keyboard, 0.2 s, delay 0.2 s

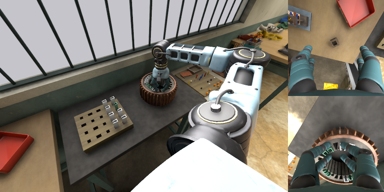R 95 461 509, 8 100 -2, -98 8 20, 21, tips 18 -19 131, 19 18 130, -19 19 131, -19 -20 131. L -539 300 -1, 0 100 0, 66 0 75, 112, tips 19 66 131, 19 -66 131, -19 -66 131, -19 66 131. Base. Head -49 46. Camera 587, 0 72 69, 100 0 0

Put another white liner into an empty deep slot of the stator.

R> r16 z3 index 0 2 1
